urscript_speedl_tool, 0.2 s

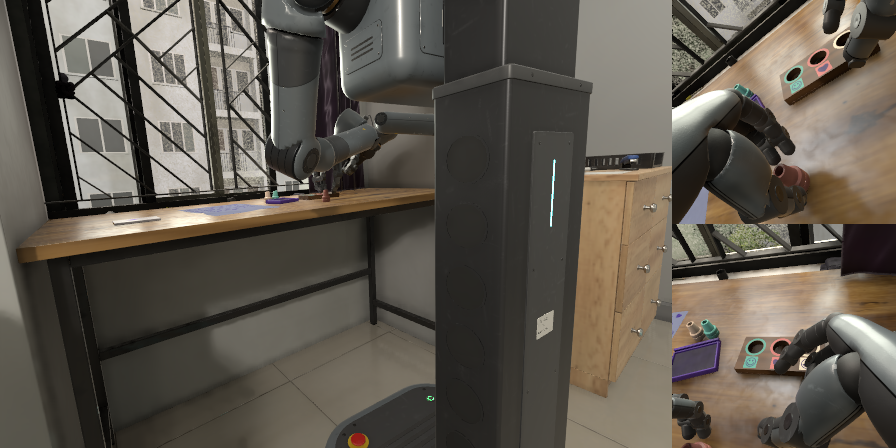R 24 0 1163, -53 70 -47, -51 18 84, 28, tips 16 16 124, 26 77 125, 6 44 75, -13 40 66. L -28 50 1052, -5 100 3, 75 6 -66, 32, tips 17 -23 123, 26 -71 124, 6 -71 125, -13 -40 66. Base. Camera 854, -1 16 99, 100 5 0

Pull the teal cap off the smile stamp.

speedl(in_tool([0.000, 0.000, 0.000, 0.00, 0.00, 0.00]), a=5) # right
rq_move(179) # right
set_thumb([0.000, 0.000, 0.000]) # right
set_index([0.000, 0.000, 0.000]) # right
set_middle([0.000, 0.000, 0.000]) # right
set_ring([0.000, 0.000, 0.000]) # right
speedl(in_tool([0.000, -0.002, -0.030, 0.00, 0.00, 0.00]), a=5) # left
rq_move(171) # left
set_thumb([0.000, 0.000, 0.000]) # left
set_index([0.000, 0.000, 0.000]) # left
set_middle([0.000, 0.000, 0.000]) # left
set_ring([0.000, 0.000, 0.000]) # left
set_base([0.000, 0.000, 0.00])
